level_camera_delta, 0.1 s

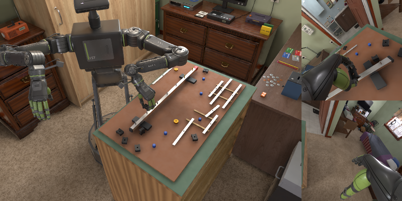R -478 763 748, 0 100 0, 14 0 -99, 96, tips 15 -12 123, 21 106 124, 4 106 125, -13 107 122, -28 104 102. L -47 950 927, 1 100 0, -79 1 61, 31, tips 15 -23 124, 24 -69 125, 6 -69 125, -10 -43 56, -22 -42 51. Base. Camera 1926, -2 70 72, 100 3 0

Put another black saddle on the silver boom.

R500500500500500500500 L500502500500500500485t501481495i499509498m500509497r500501500l501501501 B500500500
